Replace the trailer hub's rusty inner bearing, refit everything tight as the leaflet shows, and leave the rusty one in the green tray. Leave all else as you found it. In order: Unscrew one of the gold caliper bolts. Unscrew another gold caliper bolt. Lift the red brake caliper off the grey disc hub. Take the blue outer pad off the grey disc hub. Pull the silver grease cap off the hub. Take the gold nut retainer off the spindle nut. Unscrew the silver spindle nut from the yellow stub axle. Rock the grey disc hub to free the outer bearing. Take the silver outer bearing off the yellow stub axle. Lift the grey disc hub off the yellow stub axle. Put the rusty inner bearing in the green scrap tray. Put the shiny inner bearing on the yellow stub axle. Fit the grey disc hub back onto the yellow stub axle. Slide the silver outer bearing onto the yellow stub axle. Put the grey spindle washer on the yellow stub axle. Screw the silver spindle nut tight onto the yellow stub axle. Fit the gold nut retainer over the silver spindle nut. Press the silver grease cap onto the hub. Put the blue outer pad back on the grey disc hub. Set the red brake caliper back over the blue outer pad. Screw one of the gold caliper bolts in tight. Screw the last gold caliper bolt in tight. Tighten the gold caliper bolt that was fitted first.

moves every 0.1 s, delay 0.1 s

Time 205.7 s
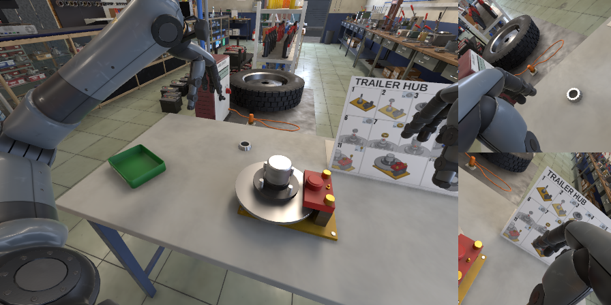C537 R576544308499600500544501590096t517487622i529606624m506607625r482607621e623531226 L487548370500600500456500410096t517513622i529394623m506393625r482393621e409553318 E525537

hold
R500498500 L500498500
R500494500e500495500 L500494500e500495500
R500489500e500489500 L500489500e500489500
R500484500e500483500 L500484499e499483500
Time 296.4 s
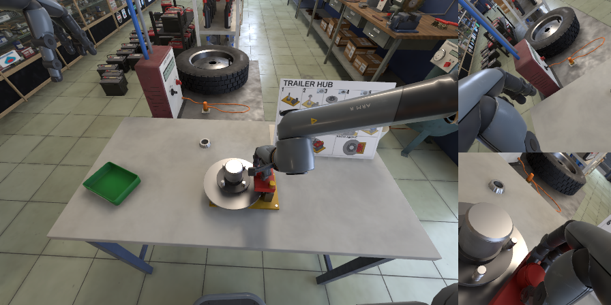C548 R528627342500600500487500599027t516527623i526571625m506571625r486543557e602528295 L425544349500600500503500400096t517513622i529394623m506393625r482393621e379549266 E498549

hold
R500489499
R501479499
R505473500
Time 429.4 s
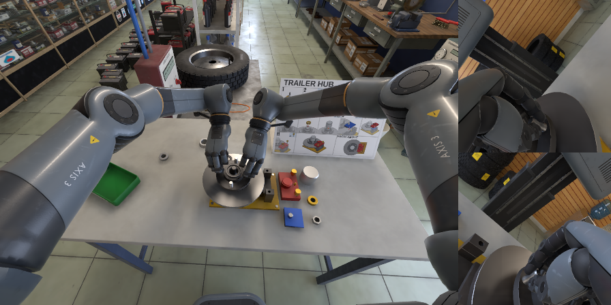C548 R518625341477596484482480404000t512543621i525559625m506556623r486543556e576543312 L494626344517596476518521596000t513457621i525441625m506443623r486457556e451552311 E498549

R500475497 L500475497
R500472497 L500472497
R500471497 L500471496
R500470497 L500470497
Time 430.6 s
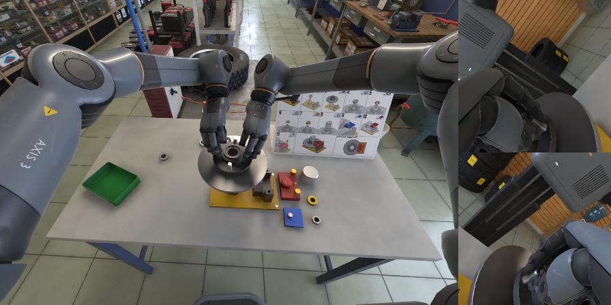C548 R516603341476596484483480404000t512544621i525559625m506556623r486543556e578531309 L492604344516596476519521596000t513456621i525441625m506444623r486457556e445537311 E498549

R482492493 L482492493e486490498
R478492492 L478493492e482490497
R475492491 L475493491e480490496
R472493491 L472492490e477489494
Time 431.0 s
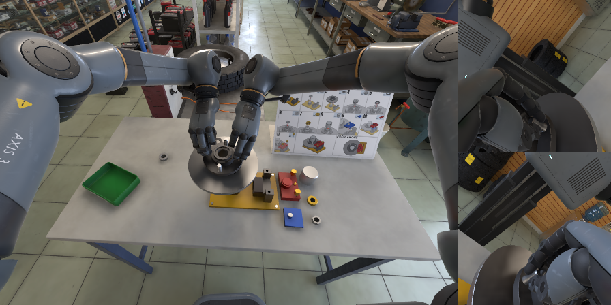C548 R507602339477596484483480404000t512544621i525559625m506556623r486543556e574531311 L483604342517596476518521596000t513456621i525441625m506444623r486457556e438533309 E498549

R470493490 L470492489e477489494
R469492490 L469492489e478488493
R469493490 L468493489e477491492
R468493490 L468493489e478491491
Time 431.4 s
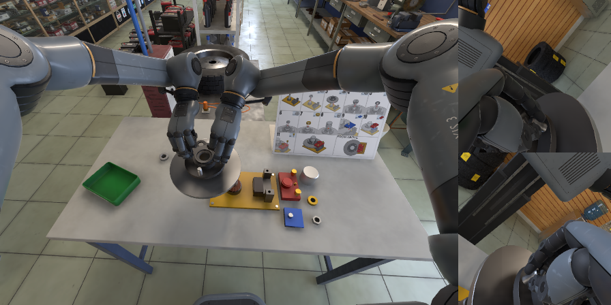C548 R493603336477596484483480404000t512544621i525559625m506556623r486543556e566532313 L469604339517596476518520596000t513456621i525441625m506444623r486457556e428529306 E498549

R468493489 L468493489e478492490
R469493490 L469493489e480494491
R471494490 L470494490e482495491
R474497491 L473498490e485496492
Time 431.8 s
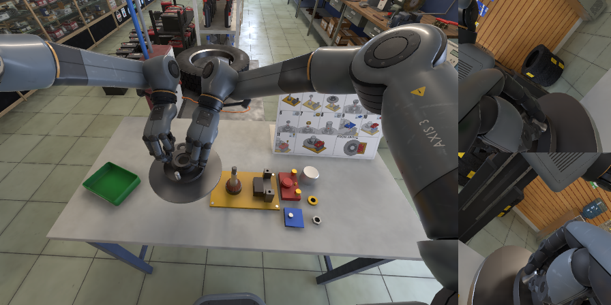C548 R479603333477596484483480404000t512544621i525559625m506556623r486543556e557534314 L456604336517596476518521596000t513456621i525441625m506444623r486457556e419526301 E498549

R477501491 L476502491e487498493
R480506492 L479507491
R483510493 L482510493
R488514495 L486514494
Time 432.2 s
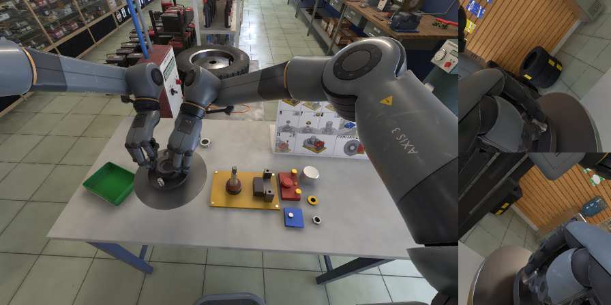C548 R469608330477596484483480404000t512544621i525559625m506556623r486543556e549539315 L446609333517596476518520596000t513456621i525441625m506444623r486457556e414527299 E498549

R492517496 L491518495
R497520496 L496520496e497519505
R501521496 L499521497
R502522497 L500522497
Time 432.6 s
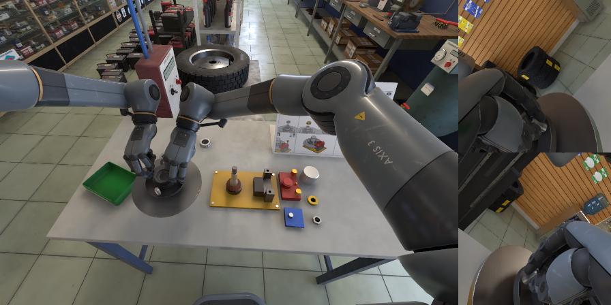C548 R466620330477596484483480404000t512544621i525559625m506556623r486543556e545547315 L443621333517596476518521596000t513456621i525441625m506444623r486457556e412535301 E498549

R503522497 L501522497
R502521497 L501521497
R502520497 L501520497
R502518497 L500517497
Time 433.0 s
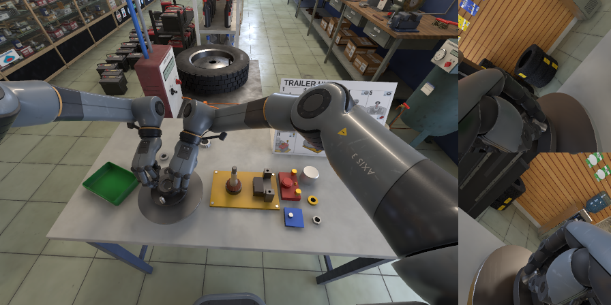C548 R466632330476596484483480404000t512544621i525559625m506556623r486543556e542556314 L443634332517596476518521596000t513456621i525441625m506444623r486457556e414543303 E498549

R502515497 L500515498
R503511497e496507499 L501510498
R503507497 L501507497
R503502498 L500502497
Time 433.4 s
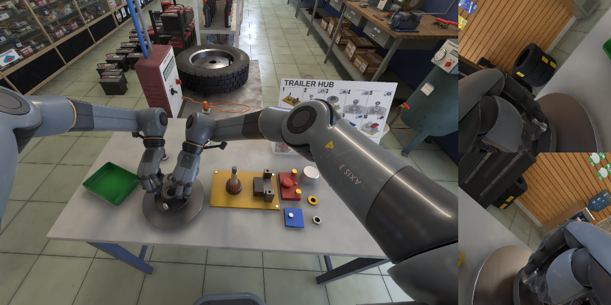C548 R466641330476596484483480404000t512544621i525559625m506556623r486543556e540561313 L443642333517596476518521596000t512456621i525441625m506444623r486457556e416548304 E498549

R502500497 L500500497
hold
R502499497
hold
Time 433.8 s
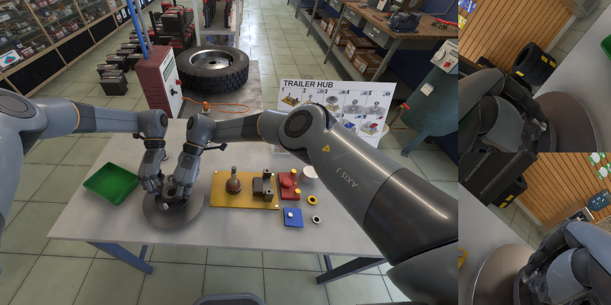C548 R466641330475596484483480404000t512544621i525559625m506556623r486543556e539562313 L443642333517596476518521596000t512456621i525441625m506444623r486457556e416549305 E498549

hold
R502504497t506519492i499488496m500492496 L500505496t505481491i499514495m500507496
Rt500501500i500499500m500499500 Lt500499500i500501500m500501500
Rt500499500i500501500m500501500 L500504496t500501500i500499500m500499500
R501504497t500499500i500501500m500502500 Lt500501500i500498500m500498501
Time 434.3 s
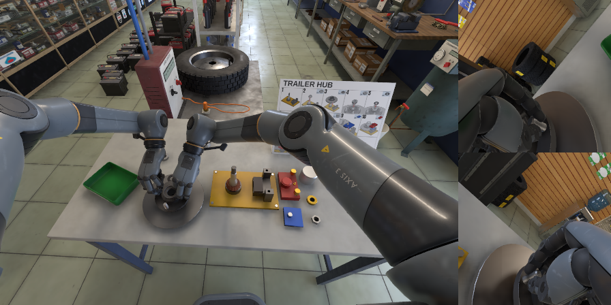C548 R466641331475596484483480404000t511541622i525560625m506556623r486543556e539563314 L443643334517596476518520596001t511459622i525440626m506444622r486457556e416550306 E498549

Rt500499499i500502499m500503500 L500504497500500501500t501500499i500498500m500496501
Rt501499499i500503500m500505501 Lt501501499i500497499m500495501
Rt503489501i501509500m500513502r500498504 Lt503511501i501493500m500486503r500502504
R502503498t505481502i501512500m500520503r500497506 L500503498t505518502i501491500m500479504r500503506
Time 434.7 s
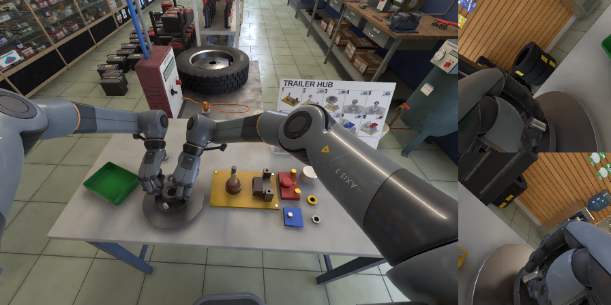C548 R466641331475596484483480404007t512537621i525564625m506557621r486543557e539563314 L443643333517596477518520596007t513463621i525436625m506443620r486458557e416549306 E498549

Rt504485502i501507500m500523503r500498507 Li501493500m500475504r500502507
Ri500502500m500516502r500499506 Lm500482502r500501506
Rt503492501i500499500m500499500 Lt502509502m500500501r500500504
Rt504493501m500493500r500500502 Lt502508502m500509500
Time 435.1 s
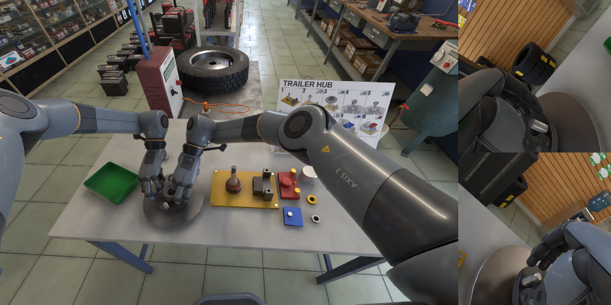C548 R466641331475596484483480404033t515525623i526571625m506578625r487540565e539563315 L443643334517596477518520596033t516474622i526429625m506420625r487460565e416550307 E498549

Rm500493500r500500501 Lt502508502r500500501
R503504501500500498500t504493502m500496500r500500501 Lt502509502r500500501
R503505500 Lt502509502m500502500
Rt502494501 Lt502510502
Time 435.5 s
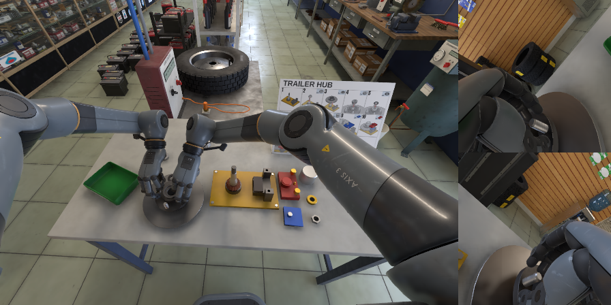C548 R466641331476596485483480404032t518522624i526571625m506571625r487540566e539562315 L443642334517596477518520596029t517475623i526429625m506429625r487460566e415549306 E498549

Rt501496501
R500494501 L499504500t501510502
R500476501 L499502500t501510501
R507460501t499502500 L499497501t501510501
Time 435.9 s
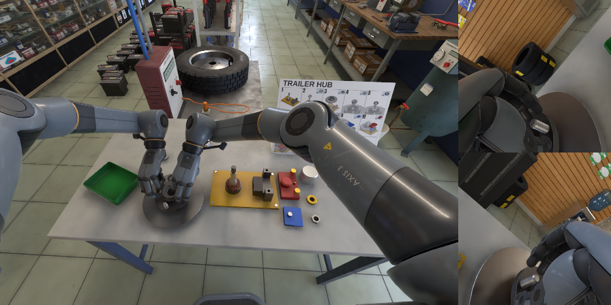C548 R466636330476596485483480404036t519518625i526571625m506571625r487540567e540558315 L443642333517596477518520596033t518479624i526429625m506429625r487460567e415549306 E498549

R519454502t498504499 L499491499
R535458503t498504499e536461503 L501483498500501500500t499498500
R551465503e544464500 L503476499t499493499
R562475502499499500500e550471496 L508470500501505501500
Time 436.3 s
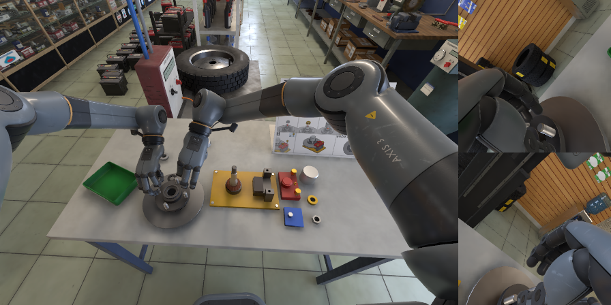C548 R480618332476596485482481403032t517522624i526571625m506570625r487540567e556541316 L443635333517596477519520596036t517482624i526429625m506429625r487460567e414544305 E498549

R567485500499498500500e551478492 L515466502501510503500
R569494497499497500500e548484489 L529467505503520505500
R569499494499496500500e545488486 L546473507506533507500
R570500493499496500500e543490483 L556478507509543508500
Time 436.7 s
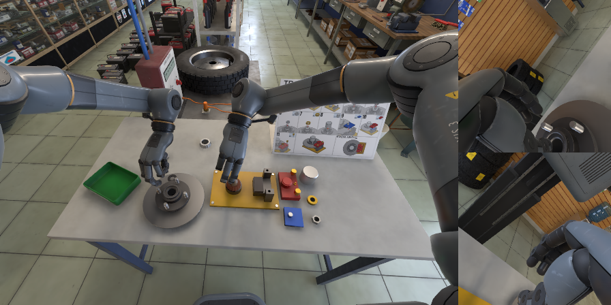C548 R509614331476596484486480403032t517523624i526571625m506570625r487540567e578533311 L455622335504598479546517587032t517478624i526429625m506429625r487460567e425534307 E498549

R571501493499496499500e540491481 L558482506512547507500
R569501493500496499500e538496480 L552486504513548505500t500505500i501495500m500494500
R568502493500495499500e539502477 L543491503514549503500t500511500i501489500m500488500
R568502493500496499500 L534495502514550500500t500514500i501486500m500486500
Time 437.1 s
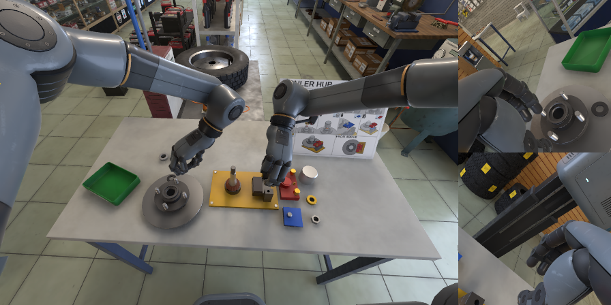C548 R539614328477596483492481402032t517523624i526571625m506570625r487540567e595531302 L476616338488599503593510536043t517483624i526424625m506423625r487460567e445522307 E498549

R567501493499496499500 L529497502514550497500e515469486
R552501494 L527498502514549494500e505470485
R526502497 L525499503512549492500e494475486
R506502499500499498500 L523500504510549490500e485479487
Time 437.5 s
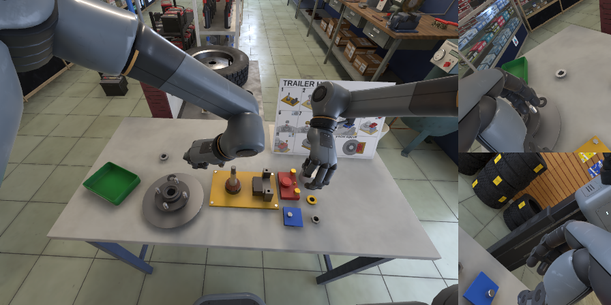C548 R560614327477596482495480402032t517523624i526571625m506570625r487540567e604531294 L489615340508596525593502462062t517493624i527414625m506414625r487460567e448510302 E498549

R499501500 L521501505508548488500
L521501506506548487500
L523500507504548486500
L517500505502537489500
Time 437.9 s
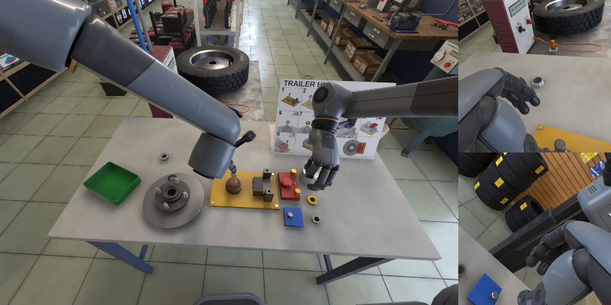C548 R560614326479596482495480402032t517523624i526571625m506570625r487540567e605531294 L501616342543589514542494409062t517493624i527414625m506414625r487460567e436506298 E498549

L507500502500517494500
L501500501500504498500
hold
R501500499
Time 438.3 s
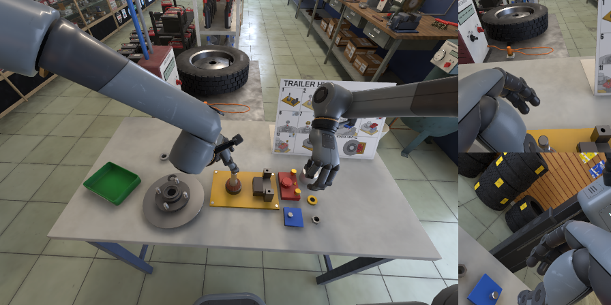C548 R560614326479596482495480402032t517523624i526571625m506570625r487540567e604531294 L503615342549587507526493404062t517493624i527414625m506414625r487460567e431507297 E498549

Li500499500
Lt500505500i501494500m500512496
R499500500 L498500501t500512500i501488500m500530482
Lt500517499i502484499m500536465
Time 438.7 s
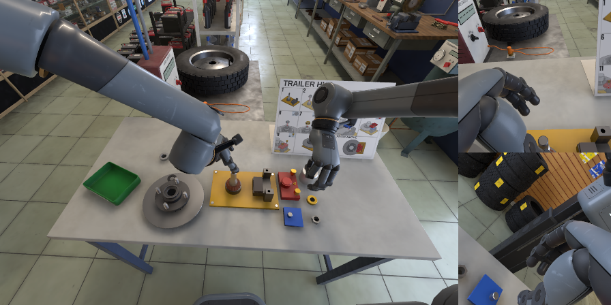C548 R560614326479596482495480402032t517523624i526571625m506570625r487540567e604531294 L503615342549587507527493404063t517498624i528407625m506430618r487460567e431507297 E498549

Lt500515498i501488499m500526462
Li501494499m500512474
hold
Lm500502493
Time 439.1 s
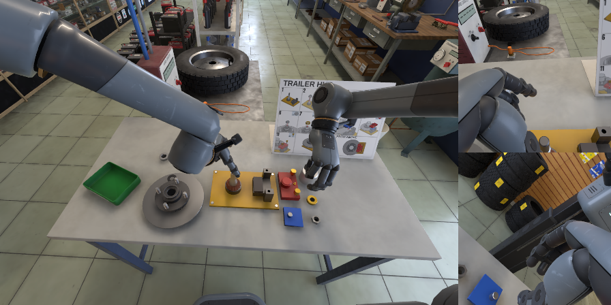C548 R560614326479596482495480402032t517523624i526571625m506570625r487540567e604531294 L503615342549587508527493404070t517513622i529395624m506456580r487460567e431507297 E498549

Lm500500495
L501506499t500495501i499505501
L501516498t500489502i499511501e505511508
L501523498t500486502i499511501e506516512
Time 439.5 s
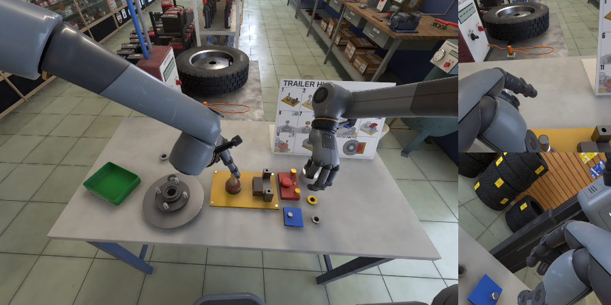C548 R560614326479596482495480402032t517523624i526571625m506570625r487540567e604531294 L503618342549587507527493404064t517509623i528402625m506456575r487460567e432509299 E498549

L501525498t500489501i499510500e504519513
L501525497i500504500e504521512
R500500500 L500525497i500503500
L501524496t500507499i500502500
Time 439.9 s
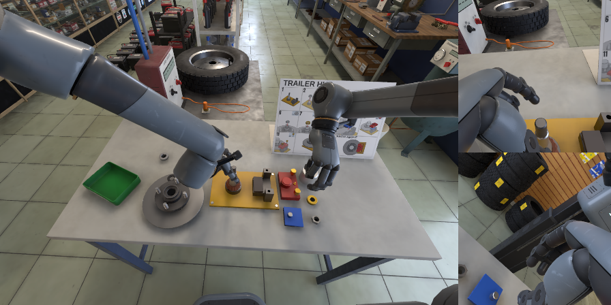C548 R560614326479596482495480402032t517523624i526571625m506570625r487540567e604531294 L504629341549587507527493404047t517497624i527410625m506456575r487460567e433518304 E498549

L501524497t500498501i499510500m500500498r500500499
L501523497t500499500i500499500m500501500r500500501
L500521498t500493500i500504500m500500499r500500499
L500518499t500504499i501496500m500500501r500500501
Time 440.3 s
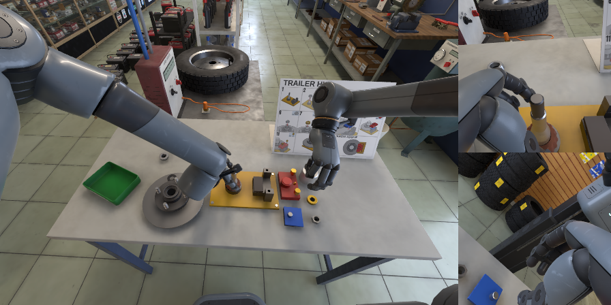C548 R560614326479596482495480402032t517523624i526571625m506570625r487540567e604531294 L504639340549587507527493404045t517497625i527414625m506457574r487460567e434527308 E498549

L499516500t500500499
L499514500t500501500i500500499r500500501e505511504
L500514500t500491501i499510500m500500498r500500498
L500511499t501484500i499517499m500500497r500500497
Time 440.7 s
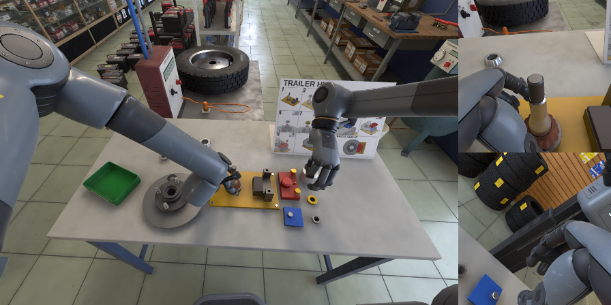C548 R560614326479596482495480402032t517523624i526571625m506570625r487540567e604531294 L504646340549587507527493404043t517496624i527416625m506456574r487460567e436533310 E498549

Lt500501499i501495500m500500501r500499500
L500501499i501489500m500500502r500500501
Lt499504499i500499500
Lt500498500i500499500
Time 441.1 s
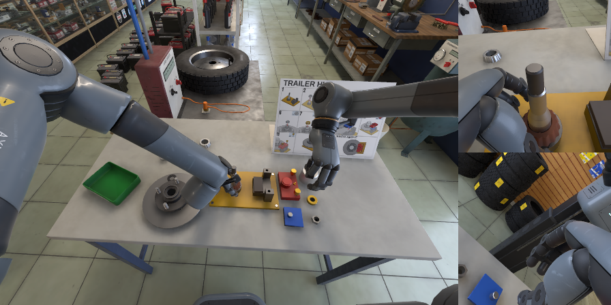C548 R560614326479596482495480402032t517523624i526571625m506570625r487540567e604531294 L504648340549587508527493404043t517494624i527413625m506456575r487460566e436534310 E498549

Lt500495500i500498500
Lt500495500
Lt500497500
Lt500498500
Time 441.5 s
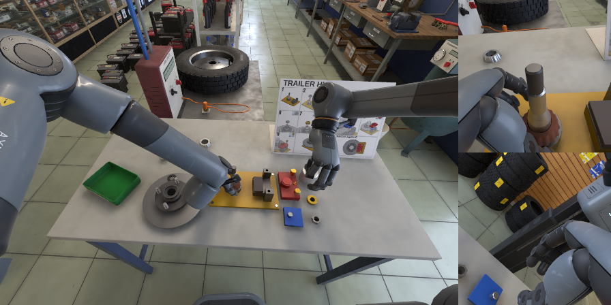C548 R560614326479596482495480402032t517523624i526571625m506570625r487540567e604531294 L504647340549587508527493404038t517488624i527411625m506456575r487460566e436534310 E498549

Lt500498500i500499500
hold
Li500499500
Lt500499500i500499500
Lt500499500
Lt500499500i500499500
Lt500499500
Lt500499500i500499500
Li500499500
Lt500499500i500504500
Lt500502500i500501500
Lt500499500i500503500
Li500503500
hold
Li500503500
Lt500498500i500504500
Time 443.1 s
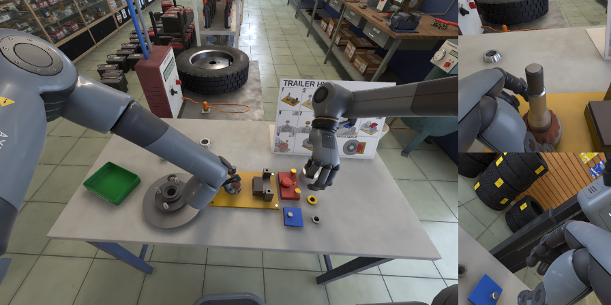C548 R560614326479596482495480402032t517523624i526571625m506570625r487540567e604531294 L504647340549587508527493404033t517485624i527415625m506456575r487460566e436534310 E498549

hold
Li500504500
Lt499498500i499504500
Lt499497500i499504500
Lt500497500i500500499
Lt500497500i500499500
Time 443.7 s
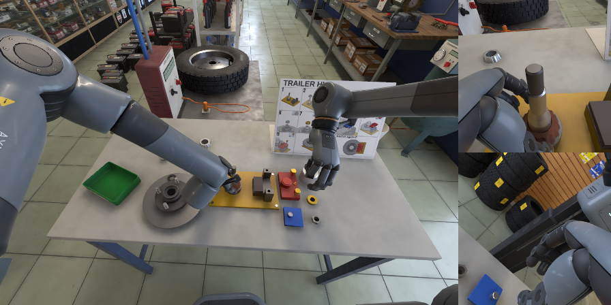C548 R560614326479596482495480402032t517523624i526571625m506570625r487540567e604531294 L504647340549587508527493404028t517482624i527419625m506456575r487460566e436534310 E498549

Lt500496499i499506499
Lt501489498i499515498m500500497r500500497
Lt501482496i498521496
Lt502482496m500500497r500500497
Lt502480496i498520497m500500497r500500497
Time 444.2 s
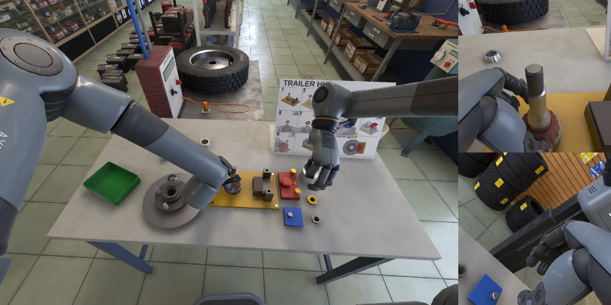C548 R560614326479596482495480402032t517523624i526571625m506570625r487540567e604531294 L504647340549587508527493404024t516480623i526421625m506456572r487460564e436534310 E498549

Lt503481496m500500497r500500497
Lm500500497r500500497
Li498520496m500500497r500500497
hold
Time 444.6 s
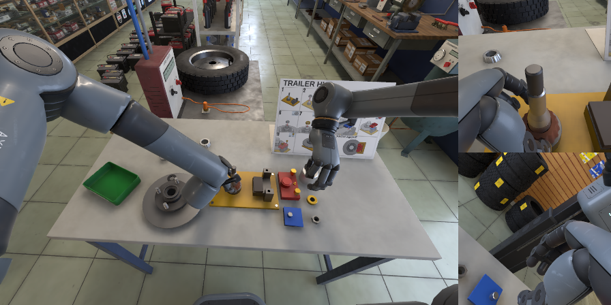C548 R560614326479596482495480402032t517523624i526571625m506570625r487540567e604531294 L504647340549587508527493404024t516479623i526421625m506456568r487460560e436534310 E498549

L500499500m500500497r500499498
L500493500
L500485500
L500478499m500499498r500499499
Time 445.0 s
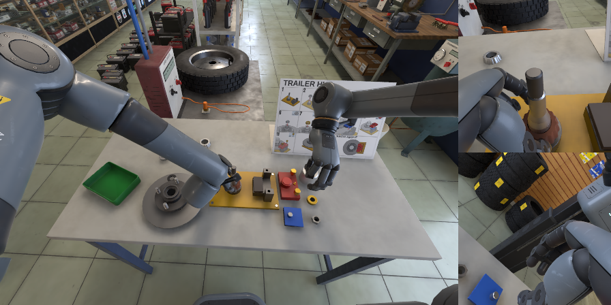C548 R560614326479596482495480402032t517523624i526571625m506570625r487540567e604531294 L504644340549587507527493404024t515479623i526422625m506456565r487459558e436531309 E498549

L500473499
L500465499
L500459500e496464485
L500457500e497461481
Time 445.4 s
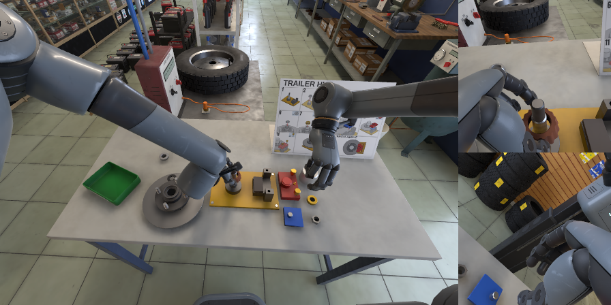C548 R560614326479596482495480402032t517523624i526571625m506570625r487540567e604531294 L504630340549587508527493404025t515479623i526422625m506455563r487458557e433519305 E498549

L498458500499499500500
L485464501499496500500
L469472502500492500500
L452487504500488500500
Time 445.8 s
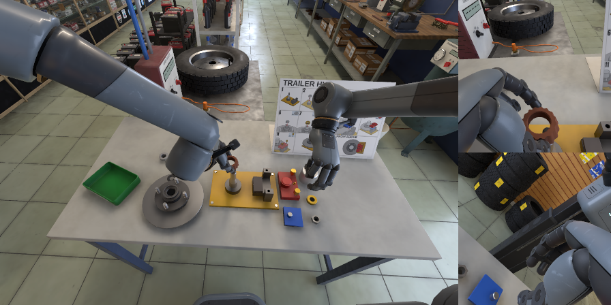C548 R560614326478596482495480402032t517523624i526571625m506570625r487540567e604531294 L497615340548587511533493406024t515479623i526422625m506455563r487458557e427506295 E498549

L440499505500486500500t505481496r500499500e466497482
L436505505500485500500e456508481
L437505505500484500500e443523476
L436506504500483500500e438533469
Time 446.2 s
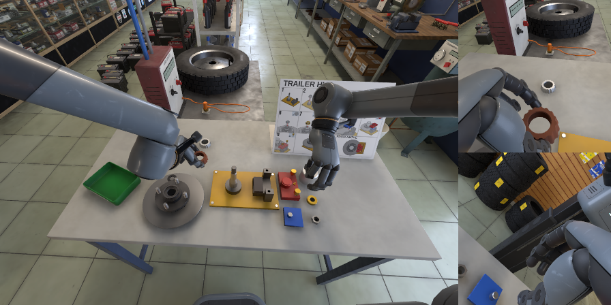C548 R560614326479596482495480402032t517523624i526571625m506570625r487540567e604531294 L471615343545587521554492416025t516480623i526422625m506455563r486457557e407510286 E498549

L435506504500484500500e443536463
L435505504500484500500e456529461
L436505504500484500500e467523461
L438504504500484501500e476517465
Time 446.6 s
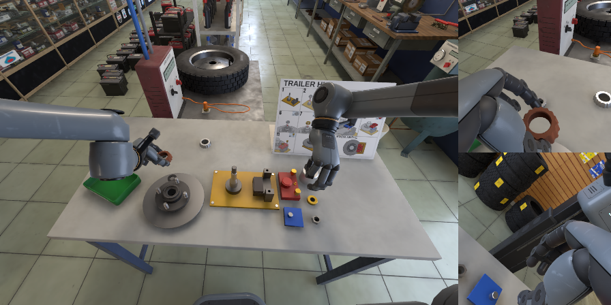C548 R560614326479596482495480402032t517523624i526571625m506570625r487540567e605531294 L443618345539587531572492431025t516480623i526422625m506455563r486457557e387523269 E498549

L438504504500484501500e482514468
L438505504500484500500e486513471
L437505505500484500500
L437505505500484500500
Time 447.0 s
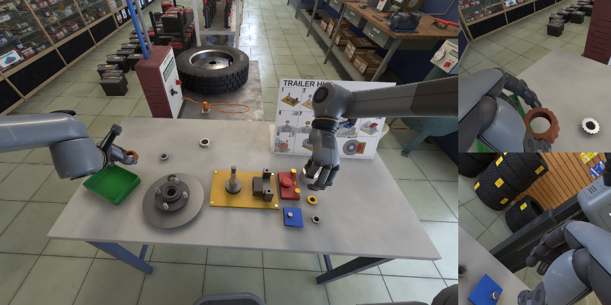C548 R560614326479596482495480402032t517523624i526571625m506570625r487540567e604531294 L415620348530587539587492451025t516480623i526422625m506455563r486457557e380528256 E498549

L441507504500485500500
L458520503500488501500
L476533502501493501500
L490540501e506506529
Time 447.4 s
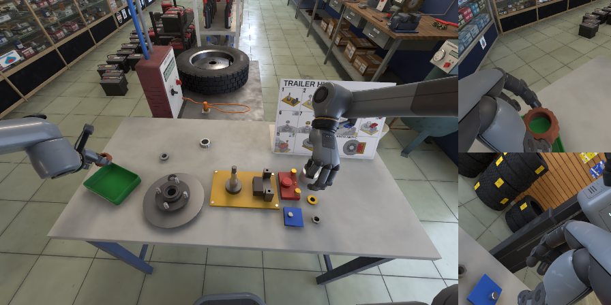C548 R560614326479596482495480402032t517523624i526571625m506570625r487540567e605531294 L396629350523587544594492467025t516480623i526422625m506455563r486457557e379531258 E498549

L498539501500499500500
R500500500 L502523500
L502507499
hold
